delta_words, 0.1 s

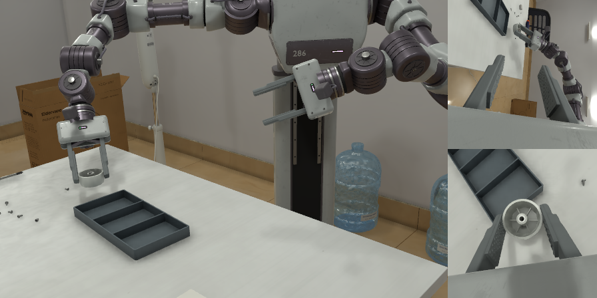R -310 430 1026, 21 73 -65, -96 3 -28, 54. L 61 283 1012, -95 30 3, -27 -87 41, 54. Camera 488, -2 34 94, 100 4 0

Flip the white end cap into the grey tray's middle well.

R right 40 up 29 near 5 tipnear 1 ccw 10 tipright 3 close 10 L left 20 down 13 near 7 tipaway 6 cw 1
